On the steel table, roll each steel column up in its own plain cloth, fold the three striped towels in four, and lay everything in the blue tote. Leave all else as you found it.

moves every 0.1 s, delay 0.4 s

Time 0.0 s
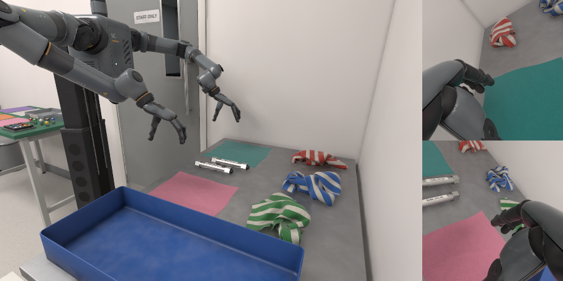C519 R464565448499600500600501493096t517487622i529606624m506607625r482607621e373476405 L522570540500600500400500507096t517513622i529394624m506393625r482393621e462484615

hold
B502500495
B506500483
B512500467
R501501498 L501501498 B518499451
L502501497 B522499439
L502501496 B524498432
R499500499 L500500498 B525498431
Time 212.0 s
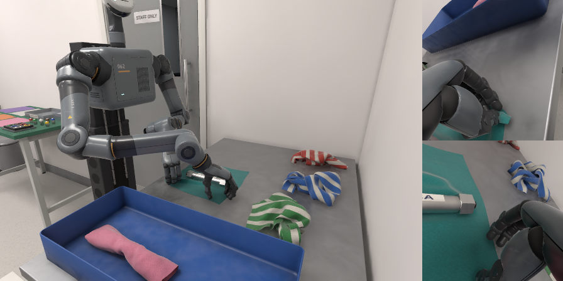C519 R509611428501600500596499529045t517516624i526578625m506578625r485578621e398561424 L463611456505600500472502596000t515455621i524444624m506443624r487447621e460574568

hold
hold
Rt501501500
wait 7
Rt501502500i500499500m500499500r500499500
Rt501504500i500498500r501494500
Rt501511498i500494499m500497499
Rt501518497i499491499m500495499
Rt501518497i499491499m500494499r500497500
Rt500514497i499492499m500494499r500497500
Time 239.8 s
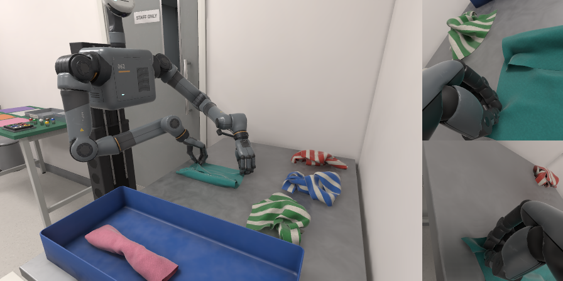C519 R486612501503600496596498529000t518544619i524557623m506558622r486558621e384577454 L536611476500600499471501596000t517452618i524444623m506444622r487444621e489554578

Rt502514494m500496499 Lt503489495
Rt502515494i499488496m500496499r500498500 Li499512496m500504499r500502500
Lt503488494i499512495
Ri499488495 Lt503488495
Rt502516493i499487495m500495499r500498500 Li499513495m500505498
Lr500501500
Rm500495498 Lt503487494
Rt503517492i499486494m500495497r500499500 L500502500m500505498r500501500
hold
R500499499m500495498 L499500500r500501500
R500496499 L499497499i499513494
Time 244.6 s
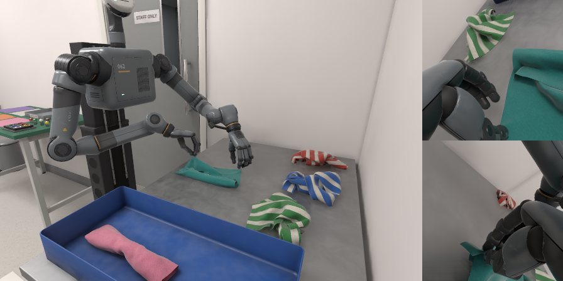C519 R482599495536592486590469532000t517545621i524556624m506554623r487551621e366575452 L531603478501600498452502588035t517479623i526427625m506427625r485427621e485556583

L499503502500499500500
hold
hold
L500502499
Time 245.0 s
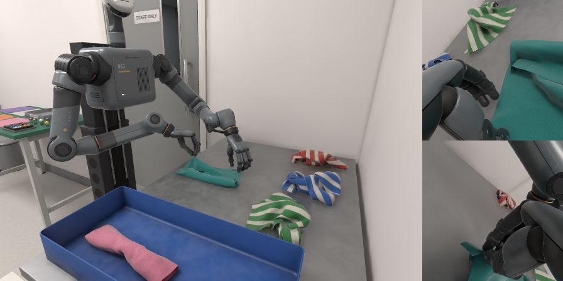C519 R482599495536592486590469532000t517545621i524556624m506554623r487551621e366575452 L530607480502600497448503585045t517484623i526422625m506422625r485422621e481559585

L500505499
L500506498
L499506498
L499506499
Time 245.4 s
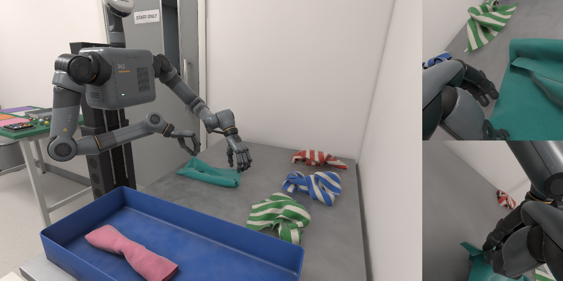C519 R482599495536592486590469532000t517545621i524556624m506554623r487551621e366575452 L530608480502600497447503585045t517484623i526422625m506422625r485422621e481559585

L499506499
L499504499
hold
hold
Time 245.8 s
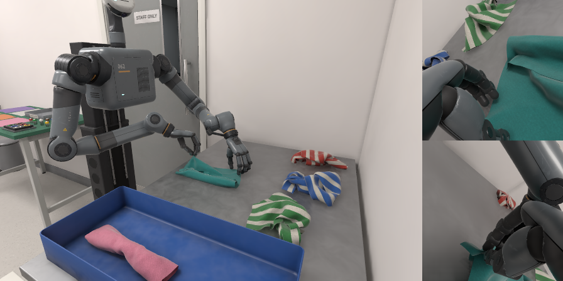C519 R482599495536592486590469532000t517545621i524556624m506554623r487551621e366575452 L530610479501600497447503585045t517484623i526422625m506422625r485422621e481560584

Lt501498500i500502500m500502500r500502500
L500504501t501494500m500501500r501506500
L500504501500500500500t502488499i500506499m500503499
Lt502480497i499509499m500505499
Lt503474494i499513498m500508498r500503500
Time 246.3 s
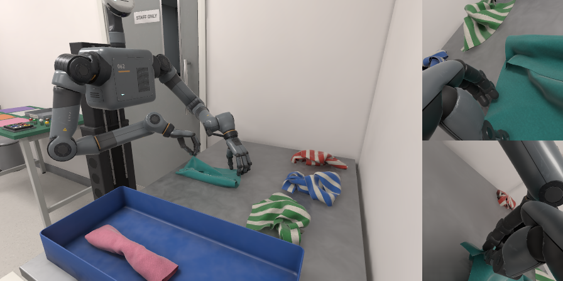C519 R482599495537592486590469532000t517545621i524556624m506554623r487551621e366575452 L530611479501600498447503585046t516485623i526422625m506422625r485422621e480560583

Lt502479495i499511498m500508499r500504500
Lt499514503i500495501m500499501r500498500
Lt498520505i501489502m500495502r500497500
Li501487502m500493502
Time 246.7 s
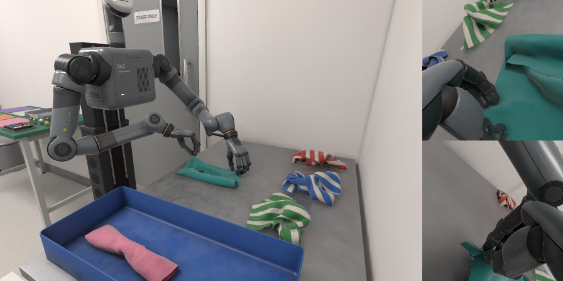C519 R482599495537592486590469532000t517545621i524556624m506554623r487551621e366575452 L529611479501600498448502585027t517472622i526430624m506426624r485427621e480560583

Li500497501m500499501r500501500
Lt500507501i500502500m500502500
Lt500502501i500505500m500505500r500504500
Li500501500m500501500r500504500
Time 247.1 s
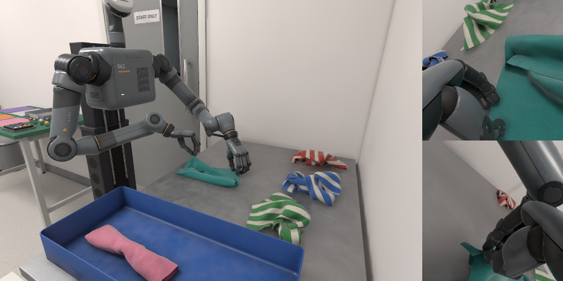C519 R482599495537592486590469532000t517545621i524556624m506554623r487551621e366575452 L530611479502600497448503585028t517472622i526428624m506427624r485427621e480560583

Lt500495499i500503499m500501499r500504500
Lt501486497i499508499m500504499r500504500
Lt501483496i499509498m500505499
Lt502480493i499511497m500507498
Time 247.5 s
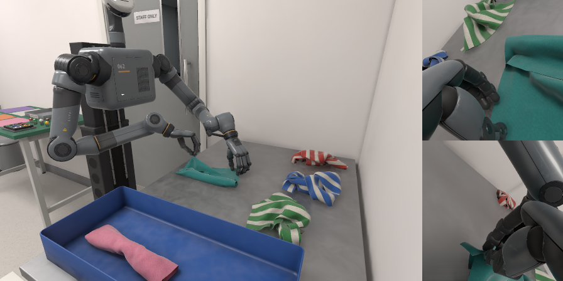C519 R482599495537592486590469532000t517545621i524556624m506554623r487551621e366575452 L530611479502600497448503585029t517474623i526428625m506429625r485430621e480560583

Lt502485494i499510497m500506498r500503500
Lt501494498i500505499m500504499r500503500
Lt500498500i500503500m500503500r500503500
Lt500496499i500505499m500502500r500503500
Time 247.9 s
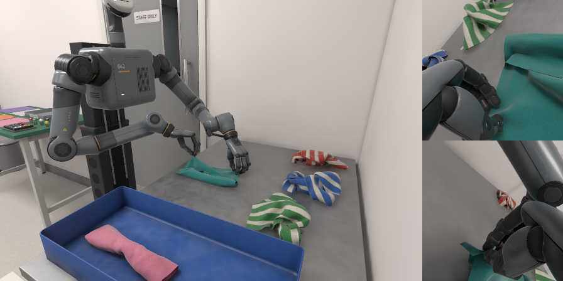C519 R482599495536592486590469532000t517545621i524556624m506554623r487551621e366575452 L530611479501600497447503585010t518461620i525436623m506433624r486434621e480560583

Lt501494499i499506499m500503500r500503500
Lt501492498i499508498m500503500r500503500
Lt501492497m500504500
Lt501490496i499510497m500504499r500503500
Li499511497
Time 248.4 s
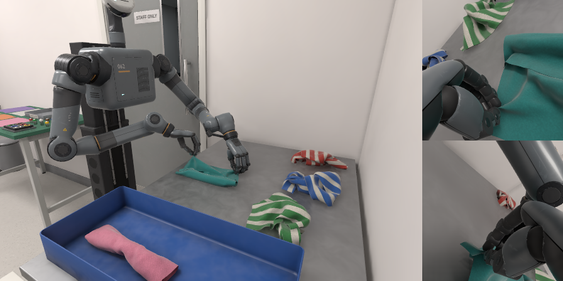C519 R482599495536592486590469532000t517545621i524556624m506554623r487551621e366575452 L530611479502600497447503585000t518453618i525440623m506439622r486438621e480561583

Lt502490496m500503499r500503500
Lt502489495m500504499
Li499511496
Lr500501500
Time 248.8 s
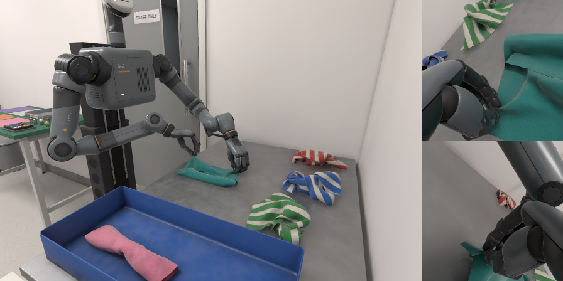C519 R482599495536592486590469532000t517545621i524556624m506554623r487551621e366575452 L530611479502600497447503585000t517452619i525440623m506442623r486441621e480560583

Lt503488495m500505499r500501500
hold
Li499512496r500501500
Lm500505498r500501500
hold
Lt503487494i499513495r500501500
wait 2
R500500500500500501500 L501499499501501500500m500506497
R500500500501500502500 L502496498501503500500
R501499500502500503500 L502493497500503500500
R501499499502500503500 L502491496500503500500m500506498
R500500500501500503500 L501490495500503500500
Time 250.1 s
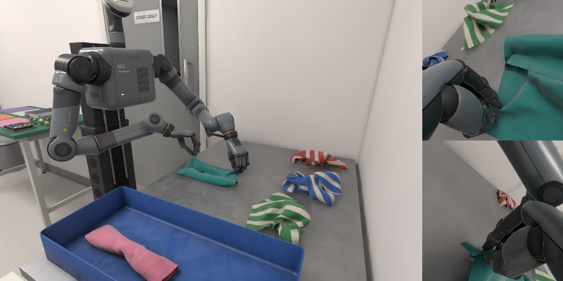C519 R482599495536592486590469532000t517545621i524556624m506554623r487551621e366575452 L530611479502600497447503585000t517452619i525441624m506442624r487445621e480560583

R500500500501500503500 L501489494501503500500
R500499500502500504500 L501488493502504500500r500501500
R501499499503500505500 L501488491502506499500m500506497e512489493
R501499499503500505500 L500487488502506499500
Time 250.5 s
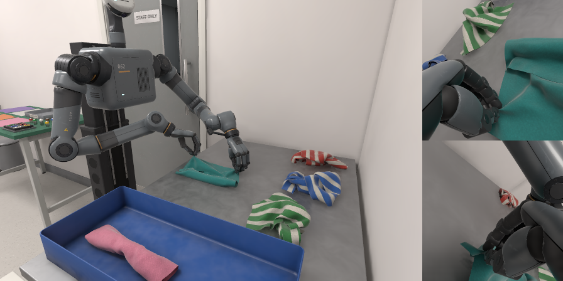C519 R482599495533594488591472531000t517545621i524556624m506554623r487551621e368575451 L530609478502600498451503587000t517452619i525441624m506442624r487445621e482559583

R501499498503501505500r500499500 L499485487503506499500
R500498498503501505500 L497485487503506499500
R500497498503500505500 L496485487503506499500
R498495496503500503500 L494486487503504499500
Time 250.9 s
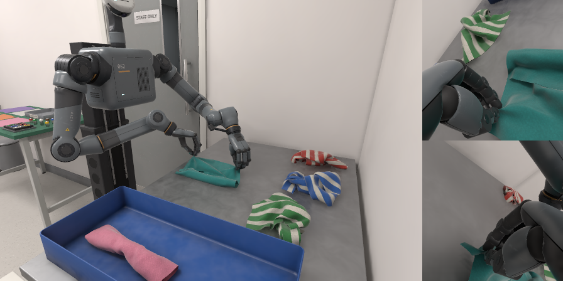C519 R482599495527596491592476530000t517545621i524556624m506554623r487551621e370575451 L531604475502600500457501590000t517452619i525442624m506443624r487446621e486556580

R496492493503500500500 L493485486503501498500
R493488488503500499500 L492485486503500498500
R491485485503500498500 L492486487503500498500
R491485484503500498500 L493487487503500498500
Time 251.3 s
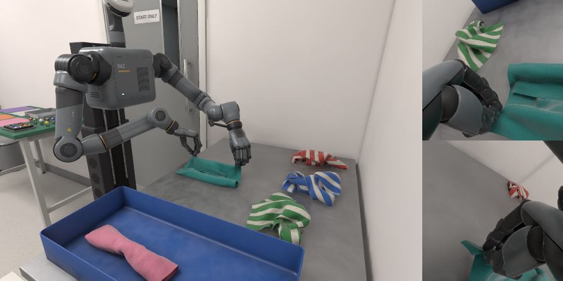C519 R482598494520598495594482529000t517545621i524556624m506554623r487551621e373575450 L530598469504600504465497594000t517450619i524445623m506443624r487446621e491552575

R491487485503500499500 L493489487
R492490487502500499500 L493491487502500499500
R493493488502500498500 L493493488503500498500
R494494488503500498500 L493494489503500498500
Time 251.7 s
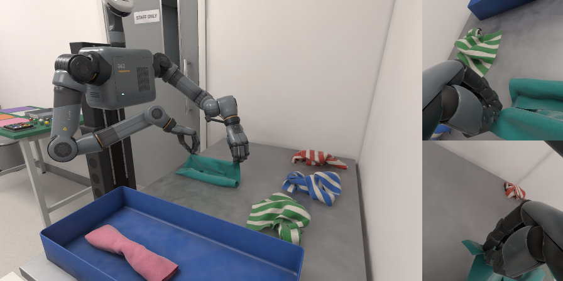C519 R479592489521598500594479528000t517545621i524556624m506553623r487551621e368573445 L527591463507599509466494594000t517450619i524444623m506443624r487446621e493550567

R494494488503500499500 L494494489503500498500
R494496489503500499500 L494495489503500499500
R495497491 L494497490503500499500
R497499494501500499500 L496499494
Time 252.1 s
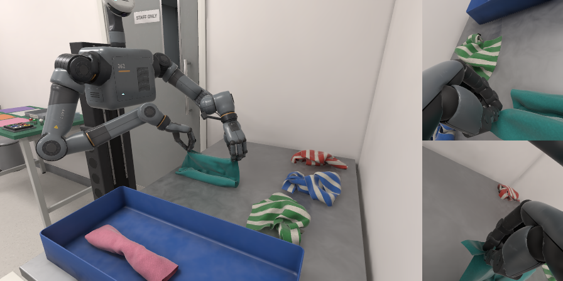C519 R476588484523597503593477527000t517545621i524556624m506553623r487551621e364571442 L524587458509599512466491594000t517450619i524444623m506443624r487446621e494549562

hold
hold
hold
hold
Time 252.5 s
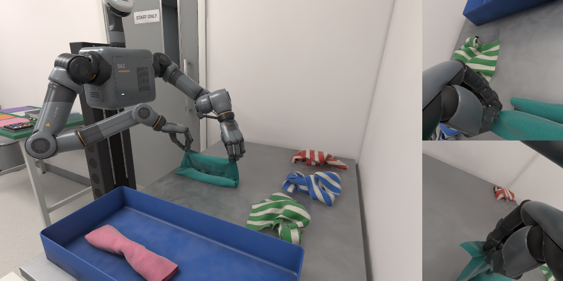C519 R474586479525597507593474526000t516546621i524556624m506551622r487551621e359568439 L522585454511598517466488593000t517450619i524444623m506443624r487446621e495547556

hold
hold
R499497499502500502500 L499497499
R499495498504500504500 L499495498
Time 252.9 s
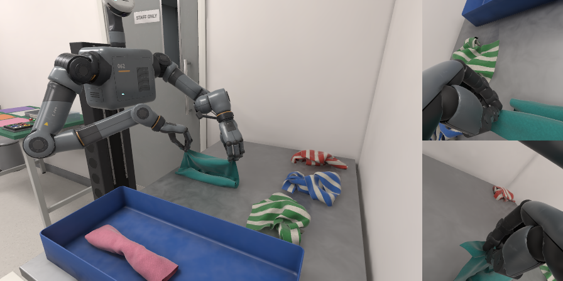C519 R474586478525596508593473526000t516547620i524556624m506552623r487551621e358568439 L522585453511598517466487593000t517450619i524444623m506443624r487446621e495547555

R499494497504500505500 L499495497501500499500
R499495497503500506500 L498495497
R499495496503500506500 L498495497
R499495497504500505500e507497490 L498495497
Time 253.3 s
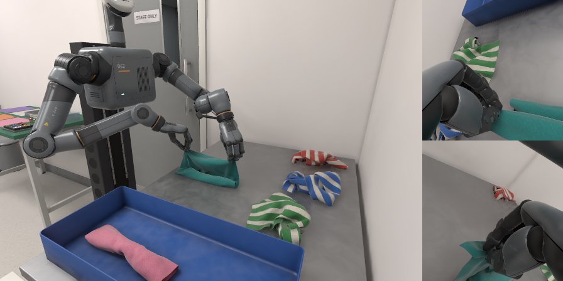C519 R474585478524597510593475525000t516547620i524556624m506552623r487551621e359567438 L521584453511598517466487593000t517450619i524444623m506443624r487446621e495547555

R498495497 L498495497
R498495496 L498495497501500500500
R497496496e497501503 L498496497
R498496496e496506512 L497496496
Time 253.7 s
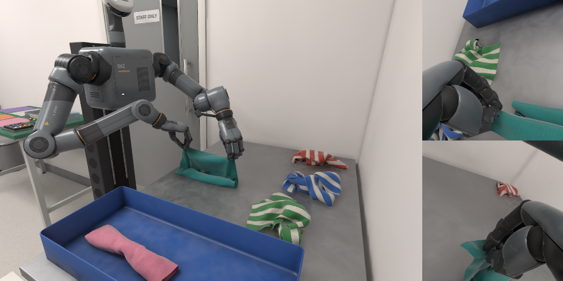C519 R473584477515598515595481524000t516547620i524556624m506552623r487551621e363567434 L521583452512598518466487593000t517450619i524444623m506443624r487446621e495546553

R498496497e497517536 L497496496
R498496496e498523555 L498496496500500499500
R498498497501500500500e499516542 L498497498
hold
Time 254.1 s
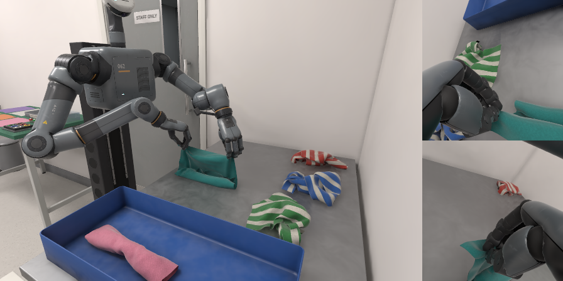C519 R472582475514598516595482524000t516547620i524556624m506552623r487551621e362567435 L520581450512597519466486593000t517450619i524444623m506443624r487446621e495545551

hold
hold
hold
hold
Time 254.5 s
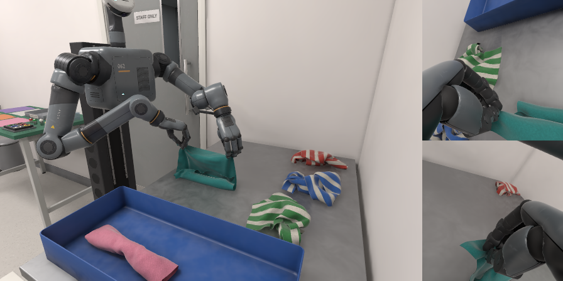C519 R472580474515597517595482524000t516547620i524556624m506552623r487551621e361573450 L519579449512597519465486593000t517450619i524444623m506443624r487446621e495544550

hold
hold
hold
hold
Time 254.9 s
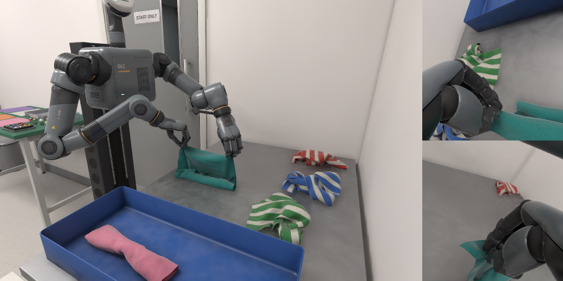C519 R472581474514597517595482524000t516547620i524556624m506552623r487551621e361573451 L519579449512597519465486593000t517450619i524444623m506443624r487446621e495544550

R496501494499500500500e499506526 L497501494
R493503487498500500500e499509547 L493503487499500501500
R491505484498501501500e500506544 L490504484498500501500
R490507483e498501528 L490506483
R490509482499500501500e493498512 L491509483
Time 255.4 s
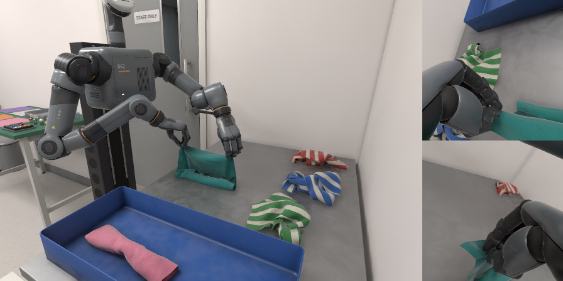C519 R471581473514598517595482524000t516547620i524556624m506552623r487551621e361574455 L519580448512597519465486593000t517450619i524444623m506443624r487446621e495544549

R490511482e490497502 L490511482
R490514482 L490514482
R491516483 L490516483
R492518485502500499500 L491518485501500499500
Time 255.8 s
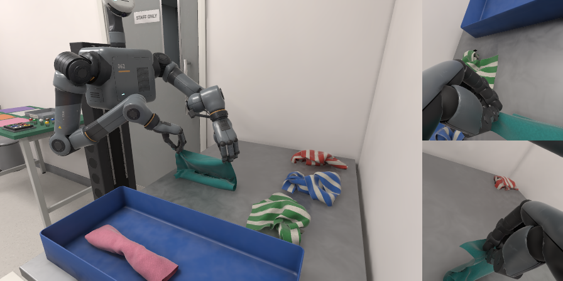C519 R467584466514598515596483524000t517547620i524556624m506552623r487551621e359575468 L515583441511598518465487593000t517450619i524444623m506443624r487446621e493545543

R493520487503500498500 L493519487503500498500
R494520489504500498500 L494520488504500498500
R495521490504500498500 L494520490504500498500
R496520492505500497500 L496520493504500497500
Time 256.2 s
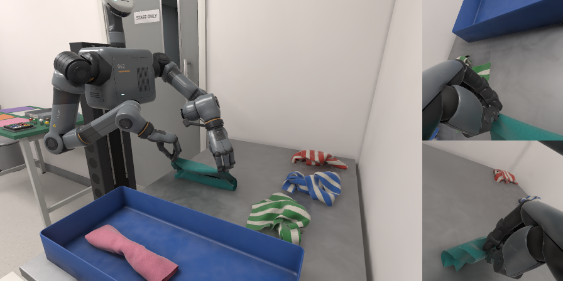C519 R464589459514598515596483524000t517547620i524556624m506552623r487551621e355574467 L511588434511598518466487593000t517450619i524444623m506443624r487446621e490545538

R497518495505500497500 L497518495504500496500
R498516497505500497500 L498516497505500497500
R499515498506500497500e499499505 L498514498505500497500
R499513499505500497500 L499513499504500497500
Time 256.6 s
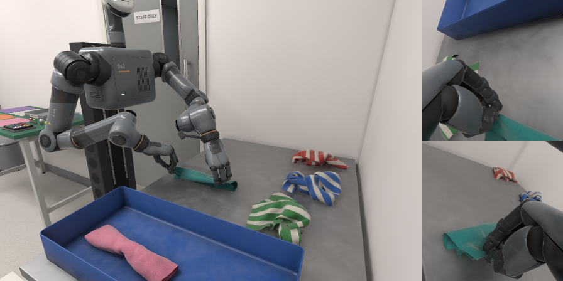C519 R461598454517596521595478523000t517547620i524556624m506552623r487551621e351572468 L509597429514596525465482592000t517450619i524444623m506443624r487446621e486545530

R500511501503501498500 L500511500503500498500
R501510502503500499500 L501510502503500498500
R502508503503500499500 L501507502503501498500
R501504502 L501504501
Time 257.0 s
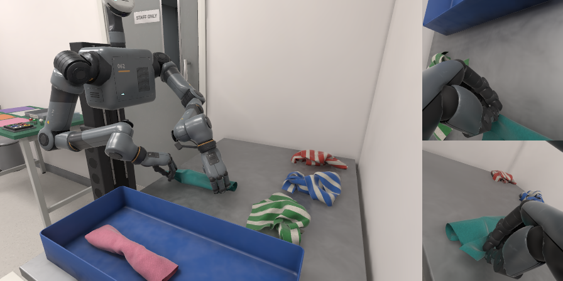C519 R460606453522593530594472521000t516547620i524555624m506552623r487551621e349571469 L508605428519593532464476590000t517450619i524444623m506443624r487446621e481544524

L501502500500500500500
hold
hold
R500500500
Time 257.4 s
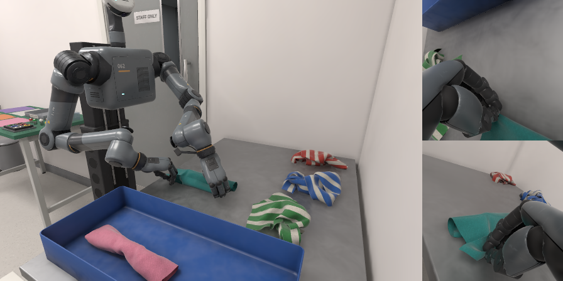C519 R461609454523591533593470519000t516547620i524555624m506552623r487551621e349571470 L509608429521591536464473589000t517450619i524444623m506443624r487446621e479544522

hold
Rt503515493i499486495
R499500500t502509496i499490496m500499499r500502500 Lt502495498i499507497m500504498r500499500
R498500500t501497501i500498499m500504501r499506500 L500499499t500507503i500501500m500499500r500495500
R497499500t500486503i501506500m500509502r499508500 L501499498t500517505i500495501m500495501r499492500
R497499499t500487504i500504501m500506502 L501499497t500518505i500496501m500496501r499494500
R497500499t501483503i501509501m500508501r499509500 L501500497t500517503i501493501m500493501r499493500e501495496
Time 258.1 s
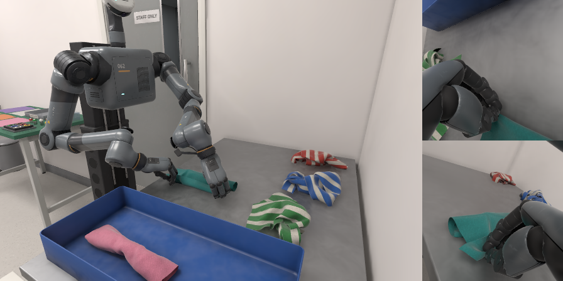C519 R461609454523591533593470519000t517547620i524555624m506552623r487551621e349571470 L509608429521591535464474589000t517450619i524444623m506443624r487446621e479544522

R497500500t500494501i500503500m500503500r500504500 Lt500506500i500498500m500498500r500498500e504494497
R498499500t500493500i501506500m500506500r499507500 L501499498t500506500i501495500m500495500r500495500
R498499499t500500499i500501500m500501500r500502500 L500499498t500501500i500499500m500499500r500499500e503494497
R497499499t500495500i501506500m500506500r499507500 L501499497t500505500i501494500m500494500r499494500e502493496
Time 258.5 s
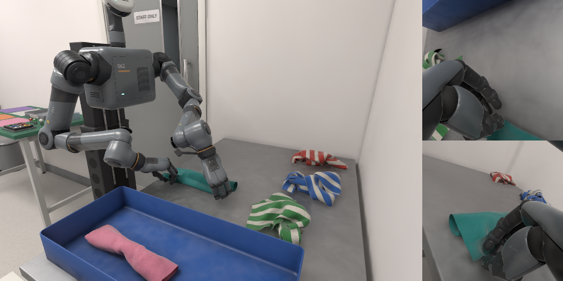C519 R459609454523591533593470519010t517533624i525560625m506560625r486559621e348571470 L509608428521591535464474589012t517467624i525439625m506438625r486438621e479542521

R497500499 L501500497t500504500m500496500e501494496
R496500496r500504500 L498500495e498494493
R495500492 L495500492e495493490
R494500490 L494500490e493492488
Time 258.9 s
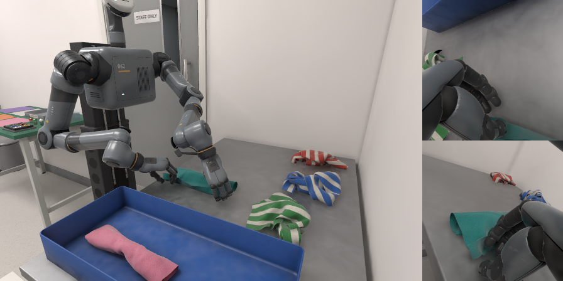C519 R458609454523591533593470519020t517528623i525565625m506565625r486565621e347571470 L510608427521591535464474589021t517472624i525435625m506434625r486434621e480540519

R494500490 L494499490e493493488
R494500490 L494499490e492493488
R495498491499499500500t500498500i500502500m500502500r500502500 L495498491499500501500t500502500i500498500m500498500r500498500e494493490
R499490492496496502500t500497500i500503500m500503500r500503500 L499490496495500503500e513494506
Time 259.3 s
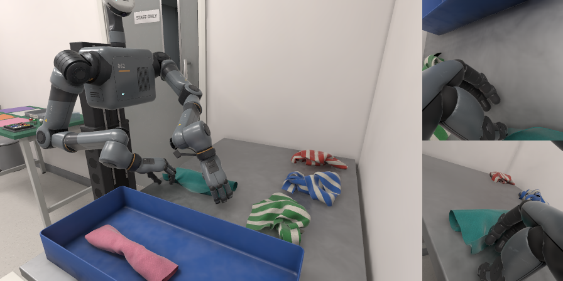C519 R456609451523592533593470519027t517525624i526569625m506569624r485569621e346570469 L508608424521591536464474589028t517475624i526431624m506431625r485431621e478537516

R502481494492492505500t500498500i500502500m500502500r500501500 L502481502490500505500e533494523
R505477495490491507500t500495500i500504500m500504500r500504500 L504477507488500506500t500503500i500497500m500497500r500498500e537496531
R505476496489491507500t500498500i500502500m500502500r500502500 L504476508488500507500i500498500
R504477495490491506500t500494500i501506500m500506500r499506500 L503476506488500507500t500504500i500496500m500496500r500496500
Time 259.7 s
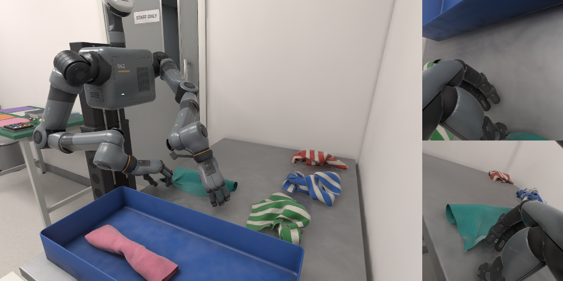C519 R454607446521592532593471522030t517524624i526570625m506570624r485571621e346570466 L506606420520592533464476590030t517476624i526430624m506430625r485429621e478534513

R503478494491491506500 L502477504489499506500
R501486496494494504500 L501487503494499504500
Ri500501500 L501496501498500502500
hold
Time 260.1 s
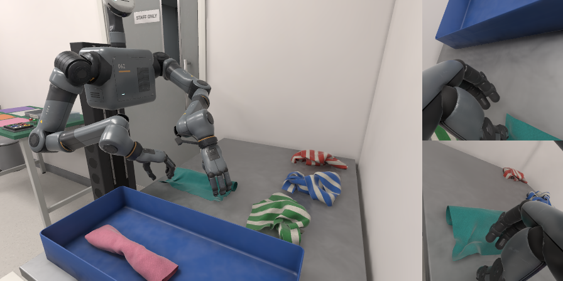C519 R456598444510597520591483537036t517521624i526573625m506574625r485574621e349570457 L507597422512598518466488593035t517479624i526427624m506427625r485427621e489533524

hold
R503498500499497500500t500498500i500502500m500502500r500502500 L508495514499499501500t500501500
R505497500498494500500t500497500 L516490527498498501500i500499500m500499500r500499500
R507497500498493501500t500496500i500504500m500504500r500504500 L520489533497497502500
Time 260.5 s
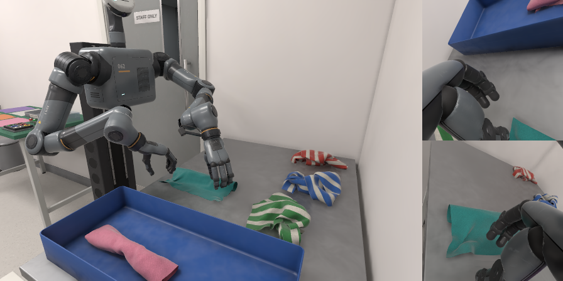C519 R456594442504599514589490544045t517517624i526578625m506578625r485578621e352570449 L507593422507599509466494594040t517481624i526425624m506425625r485425621e494534531

R508497500498493501500t500498500i500502500m500502500r500502500 L520489532497497502500t500502500
R509497500498493501500t500496500i500504500m500504500r500504500 L519490530498497502500e513495533
R509498500498493501500t500498500i500502500m500502500r500502500 L518490529498497502500i500499500m500499500r500499500
R510499501498493501500t500495500i500505500m500504500r500505500 L519490529498498502500
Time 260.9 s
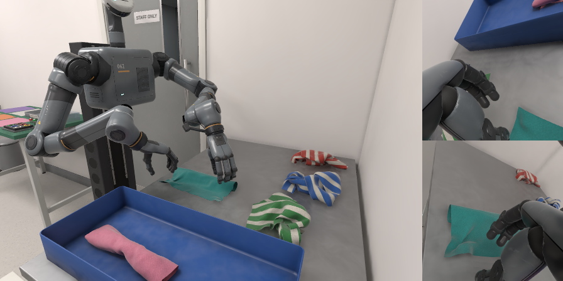C519 R458593442503599512586491550049t517514624i527580625m506580625r484580621e355569445 L512589431506600507463496593041t517482624i526424624m506424625r485424621e499534541

R511499502498493500500t500498500i500502500m500502500r500502500 L519490530498498502500t500501500i500499500m500499500r500499500
R512499502497493501500t500495500i500505500m500505500r500505500 L519490529498497502500
R513499503497493501500t500497500i500502500m500502500r500502500 L519491529498497502500
R515500505497492501500t500496500i500503500m500503500r500503500 L519490528498496502500
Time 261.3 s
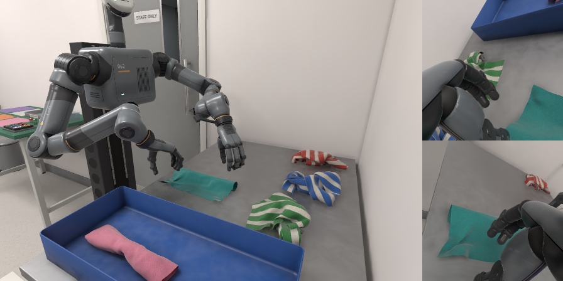C519 R462592442501600510581494558055t516511624i527583625m506583625r484583621e360569441 L519586443503600503460498592043t517483624i526424624m506424625r485423621e502533552

R517500508496490501500i500502500m500502500r500502500 L520490528499494501500
R521501511496490501500 L520491528500494500500
R524502513495490501500t501498500m500502500r500502500e532499494 L521491528501494500500
R526502515495490502500i500501500 L521491527501494500500
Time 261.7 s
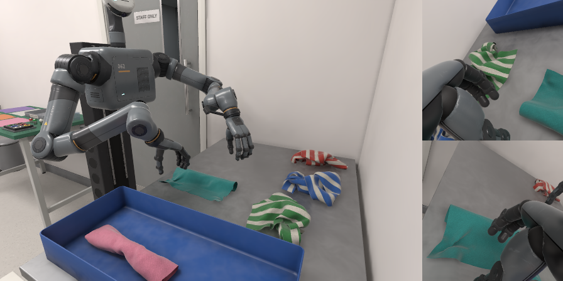C519 R467592443499600506574497567064t516507624i527587625m506587625r484587621e367569436 L527581455501600500456501590044t517484624i526423624m506423625r485423621e504532566

R527502516495491502500i500501500 L520491526500493500500e500490519
R525503515495491501500t500499500 L518493524500493500500e500490517
R523505513496490501500 L517493521500494500500
R521508510497493501500 L515495519501495500500
